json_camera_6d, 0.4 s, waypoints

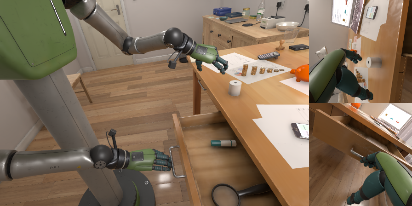R 4 238 632, 42 62 67, 90 -39 -21, 94, tips 15 -8 124, 21 102 125, 4 99 126, -12 103 122, -28 101 104. L 247 -145 707, 50 37 78, -80 -16 58, 87, tips 14 5 125, 24 -98 126, 6 -98 126, -10 -40 66, -22 -39 59. Camera 570, -14 -81 -56
{"right": {"position": [0.004, 0.238, 0.632], "rotation": [-0.131, -0.685, 0.717, 0.898, -0.389, -0.207], "gripper": 0.094, "thumb": [0.015, -0.008, 0.124], "index": [0.021, 0.102, 0.125], "middle": [0.004, 0.099, 0.126], "ring": [-0.012, 0.103, 0.122], "little": [-0.028, 0.101, 0.104]}, "left": {"position": [0.247, -0.145, 0.707], "rotation": [-0.340, 0.916, -0.214, -0.796, -0.159, 0.584], "gripper": 0.087, "thumb": [0.014, 0.005, 0.125], "index": [0.024, -0.098, 0.126], "middle": [0.006, -0.098, 0.126], "ring": [-0.010, -0.040, 0.066], "little": [-0.022, -0.039, 0.059]}}

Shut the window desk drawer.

{"right": {"position": [0.096, 0.225, 0.630], "rotation": [-0.130, -0.686, 0.716, 0.903, -0.380, -0.200], "gripper": 0.095, "thumb": [0.015, -0.009, 0.125], "index": [0.021, 0.103, 0.125], "middle": [0.003, 0.105, 0.124], "ring": [-0.012, 0.103, 0.122], "little": [-0.027, 0.102, 0.103]}, "left": {"position": [0.248, -0.145, 0.707], "rotation": [-0.338, 0.916, -0.216, -0.794, -0.154, 0.587], "gripper": 0.087, "thumb": [0.015, 0.005, 0.125], "index": [0.024, -0.098, 0.126], "middle": [0.006, -0.098, 0.126], "ring": [-0.010, -0.040, 0.066], "little": [-0.021, -0.040, 0.059]}}
